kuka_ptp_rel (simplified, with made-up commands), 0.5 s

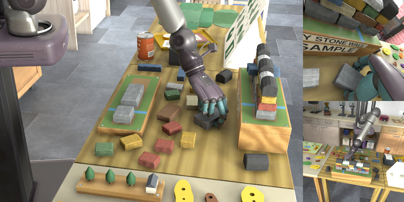R joints -9 62 -34 95 21 3 32, 583 -212 17, 0 0 -100, 58 -82 0, 51, tips 15 13 124, 24 79 126, 7 79 126, -10 40 66, -21 39 60. Torso joints 630. Base. Camera 332 -1174 627, 7 87 -49, 100 -8 0

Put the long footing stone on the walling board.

PTP_REL {A1 -0.88, A2 -6.19, A3 0.78, A4 5.26, A5 -1.99, A6 -1.07, A7 -2.34}
GRIP(33.1)
SET_thumb({thumb_x 2.5, thumb_y 33.6, thumb_z -8.0})
SET_index({index_x -0.8, index_y -12.4, index_z -2.8})
SET_middle({middle_x -1.0, middle_y -15.4, middle_z -4.0})
SET_ring({ring_x 0.1, ring_y 0.1, ring_z -4.1})
SET_little({little_x 0.8, little_y 1.6, little_z -4.3})
